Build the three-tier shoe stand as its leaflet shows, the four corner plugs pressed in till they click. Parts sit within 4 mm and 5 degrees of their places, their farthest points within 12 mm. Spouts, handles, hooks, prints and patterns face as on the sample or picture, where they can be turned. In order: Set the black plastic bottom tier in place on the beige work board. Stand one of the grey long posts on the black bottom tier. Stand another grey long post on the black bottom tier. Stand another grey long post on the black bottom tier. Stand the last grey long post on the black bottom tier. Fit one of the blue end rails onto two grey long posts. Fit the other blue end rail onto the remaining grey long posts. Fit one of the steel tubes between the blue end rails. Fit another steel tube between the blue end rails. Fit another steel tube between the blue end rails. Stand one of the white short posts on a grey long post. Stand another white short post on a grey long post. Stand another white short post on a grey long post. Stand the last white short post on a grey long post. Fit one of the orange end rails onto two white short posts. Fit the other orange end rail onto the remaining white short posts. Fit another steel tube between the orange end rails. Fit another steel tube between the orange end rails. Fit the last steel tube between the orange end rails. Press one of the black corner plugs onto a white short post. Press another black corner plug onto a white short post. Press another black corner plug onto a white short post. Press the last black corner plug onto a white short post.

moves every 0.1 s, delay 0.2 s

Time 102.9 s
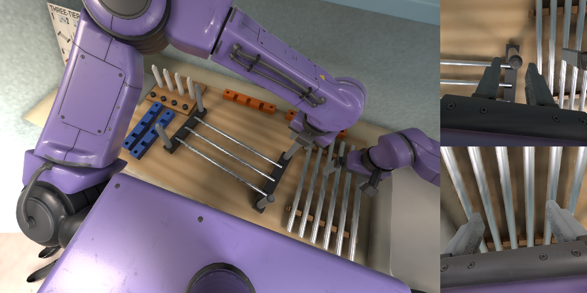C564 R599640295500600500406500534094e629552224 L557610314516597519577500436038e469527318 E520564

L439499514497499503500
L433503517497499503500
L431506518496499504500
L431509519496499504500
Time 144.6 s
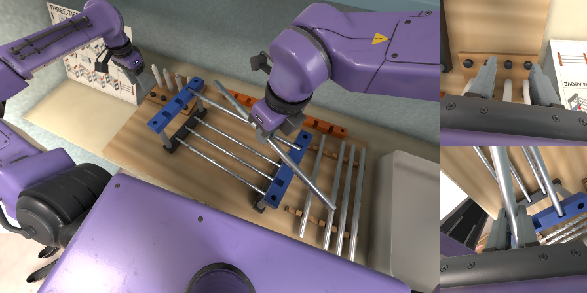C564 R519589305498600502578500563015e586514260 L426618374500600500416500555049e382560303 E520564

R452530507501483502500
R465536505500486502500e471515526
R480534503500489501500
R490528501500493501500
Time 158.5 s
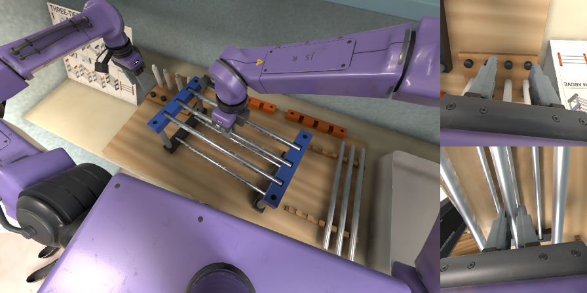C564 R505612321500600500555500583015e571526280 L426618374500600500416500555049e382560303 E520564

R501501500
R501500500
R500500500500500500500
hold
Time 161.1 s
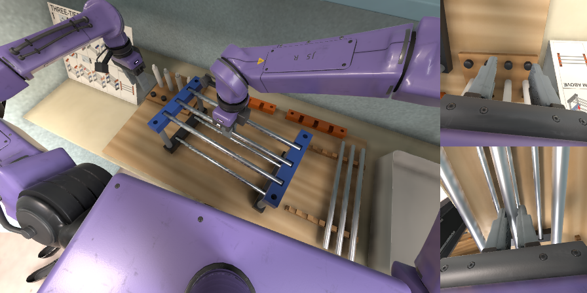C564 R506612322500600500556500583015e572526280 L426618374500600500416500555049e382560304 E520564

hold
hold
hold
hold
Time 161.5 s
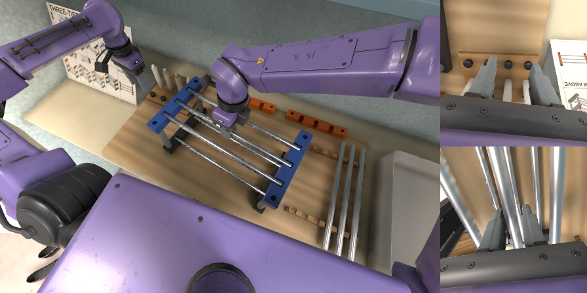C564 R506612321500600499556501583027e571525279 L426618374500600500416500555049e382560303 E520564

hold
R501492500 L506501504501499499489
R501483500 L514501509502498498500
R501472500501501500500 L526501518505496497500
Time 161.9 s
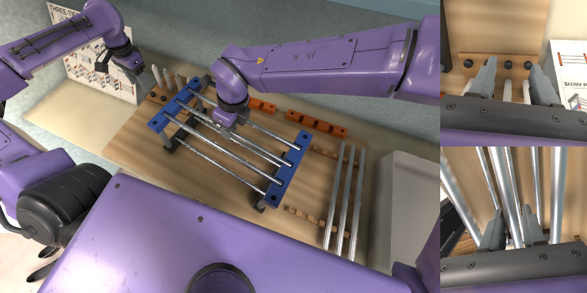C564 R506612321500600500556500583027e571525279 L426618374500600500416500555049e382559303 E520564

R504466499 L537502526507495496500
R512467497500503500500 L546503532510493495500
R523472495500504500500 L551504536512492493500
R538480492499506500500 L550505535513493493500
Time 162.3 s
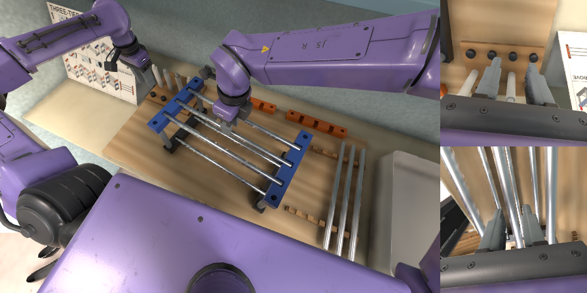C564 R506605321500600500556500583027e572523277 L433618379503600504414500552038e386556307 E520564

R552487490500508500500e538490473 L545507532513494493500
R562494489500509500500e543493469 L534510524510496495500
R566500489500510500500e545496466 L522511517507497496500
R567505489500510500500 L511508509
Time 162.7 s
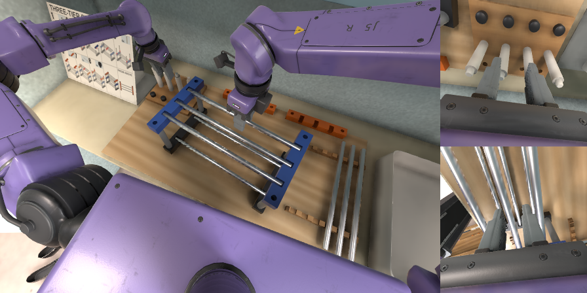C564 R517597319500600500561500579027e581519270 L449620390508598517410500545038e395550315 E520564

R568508489500511500500
R568511489500512500500
R568513489499513499500 L501500500
R568514490499513499500
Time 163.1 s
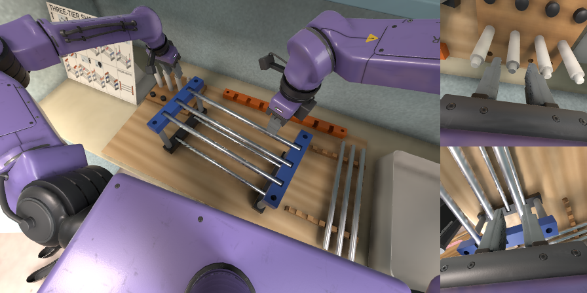C564 R538597316499600501570500572027e596518258 L454623395511597523409500542038e398550318 E520564

R568515491499514499500
R568516491500514499500
R568517491500515499500e525514468
R567518491499515499500e521514470
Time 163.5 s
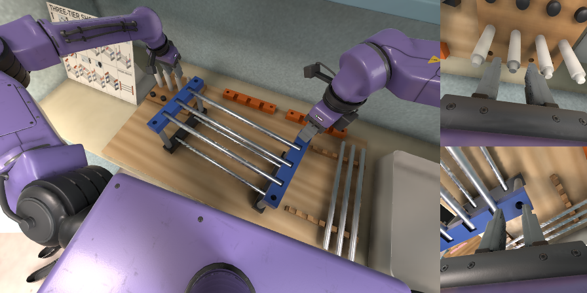C564 R561602313499600501580501561027e608522247 L455623395511597524409500542038e398550318 E520564

R567519492499515499500e519515472
R567520492499515499500e518517474
R567521492499514499500e516517476
R566520492500513499500
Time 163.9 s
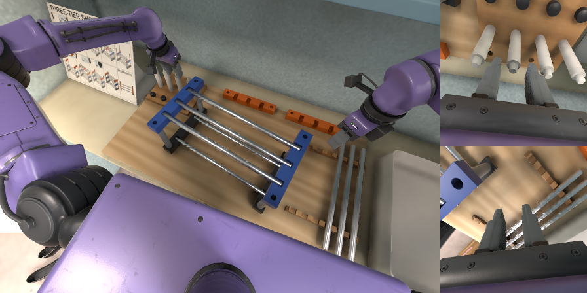C564 R583607310499600501589501546027e617528237 L455623395511597524409500542038e398550318 E520564

R562520492500511499500
R551516493500508499500
R538513494499505499500
R523507496
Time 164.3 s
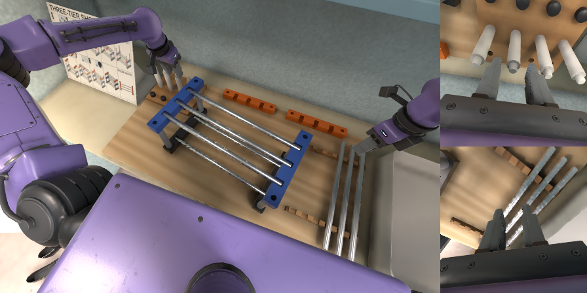C564 R606615307499600500595501531027e623535228 L455623395511597523409500542038e398550318 E520564

hold
hold
hold
hold
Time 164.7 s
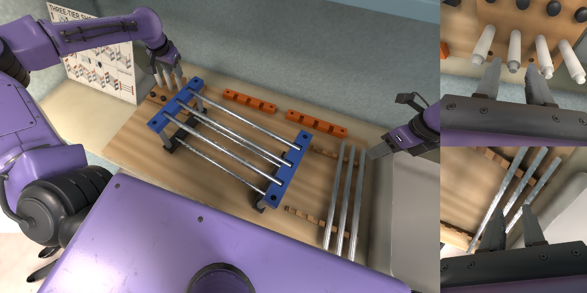C564 R614617306499600500596501528027e624537226 L455623395511597523409500542038e398550318 E520564

L501508501
L501517503500500501500
L502528506
L503532508
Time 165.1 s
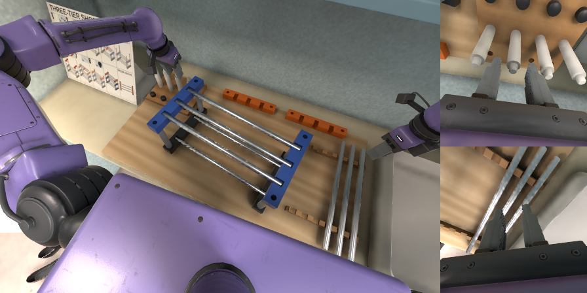C564 R614617306500600500596500528027e624536227 L455625395511597523409500542038e398550319 E520564

L503530507
L502523505
R500500500 L502513503
L500506501500499500500
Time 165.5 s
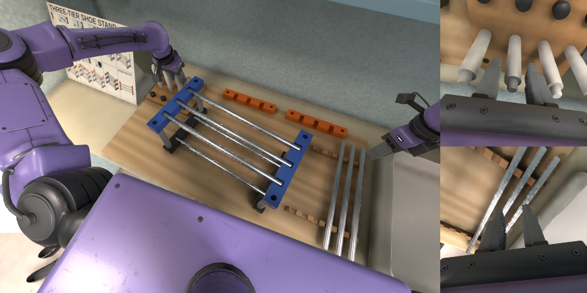C564 R614617306500600500596500528027e623536226 L456634397510597523409499542038e401552321 E520564

hold
L500501500500500500462
L500500500
hold
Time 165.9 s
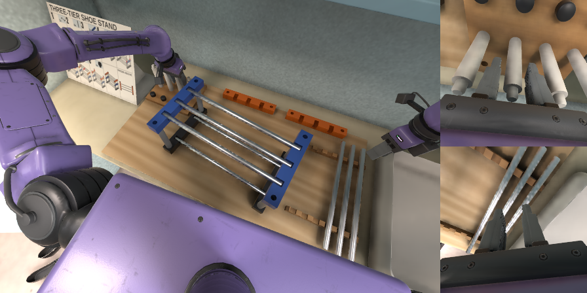C564 R614617306500600500596500528027e624536227 L456636398510597523409499542037e403553323 E520564

hold
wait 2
L500493500e498501499
L500486499e496499497
L500474497e493495494
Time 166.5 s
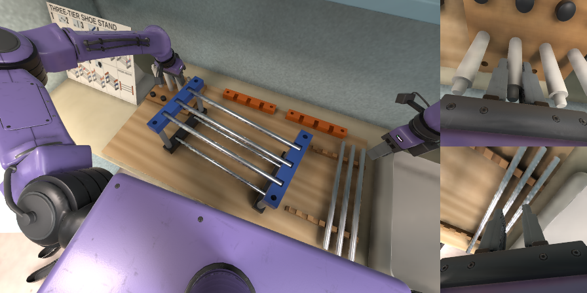C564 R614617306500600500596500528027e623536227 L456636398510597523409499542021e403553323 E520564

L499463493e490491490
L498452484
L498446474
L499443466499499500500
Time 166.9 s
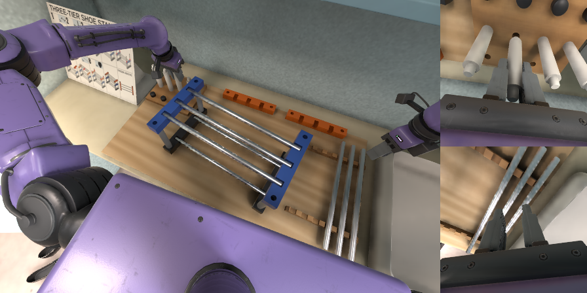C564 R614617306500600500596500528027e624536227 L456628397510597524409499542021e401552321 E520564

L502443461
L508444460e484490479
L514445461e490489484
L524447465
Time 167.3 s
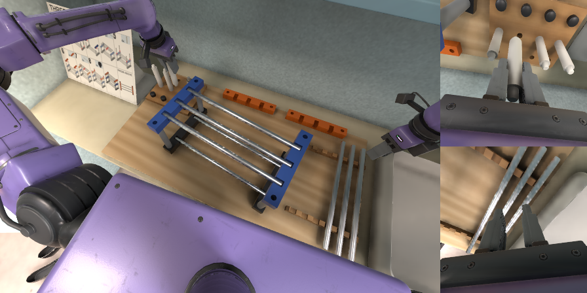C564 R614617306500600500596501528027e624536227 L456609386511597524409500541021e394547313 E520564

L533450469500501501500
L541457476
L546467482
L543481489
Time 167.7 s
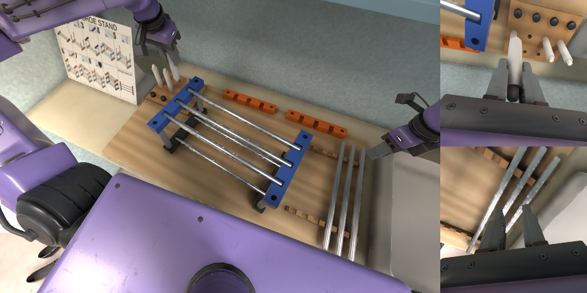C564 R614617306500600500596500528027e624536227 L465590374510597524409499542021e394539309 E520564

L536494494e524484510
L524506498
L513511500
L505510500
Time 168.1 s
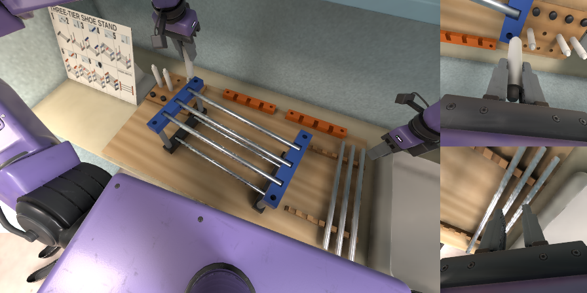C564 R614617306500600500596500528027e623536227 L477585371509597523409499542021e401532311 E520564

L502505500
hold
hold
hold
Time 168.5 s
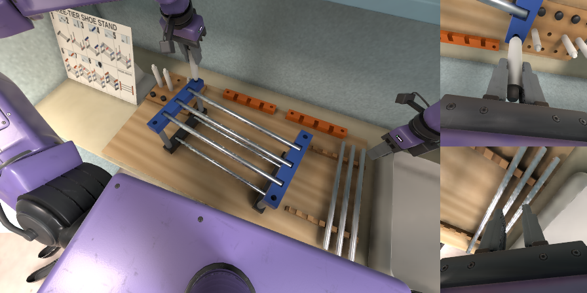C564 R614617306500600500596500528027e624536227 L480588371510597523409499542021e403532313 E520564

hold
L500501500
L500502500
L500504500500500501500
L500505500
L499506500
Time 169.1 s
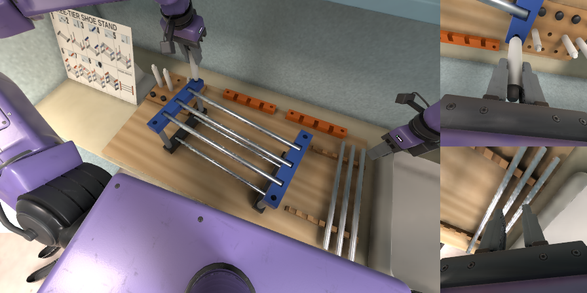C564 R614617306500600500596500528027e624536227 L480589371510597524409499542021e403533313 E520564

L499507501
L499507501
L499508501499500500500
L499509501
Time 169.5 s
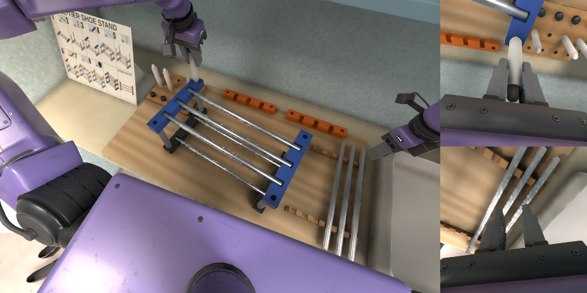C564 R614617306500600500596500528027e623536227 L479590371509597524409498542021e404533313 E520564

L499511502
L499512502
L499513502
L499514502
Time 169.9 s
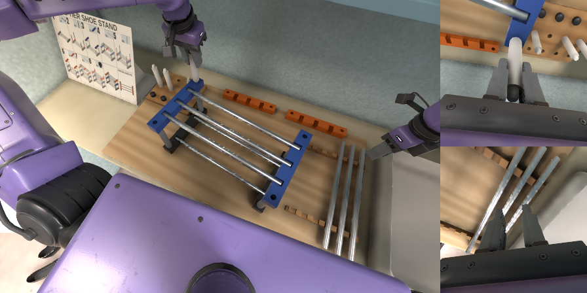C564 R614617306500600500596500528027e623537227 L479592372509597523409499542021e404533314 E520564

L499515502
L499515503
L499515503499500501500
hold
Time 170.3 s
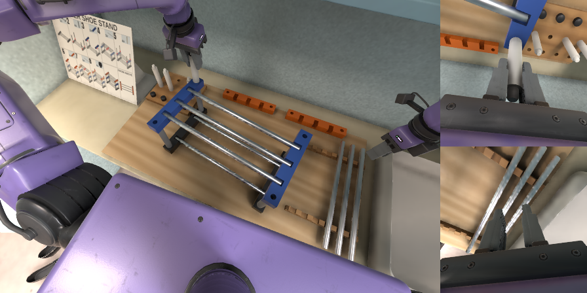C564 R614617306500600500596500528027e623537228 L479593372510597523409499542021e404534315 E520564

L499513503
L498511503
L498509502
L499507501
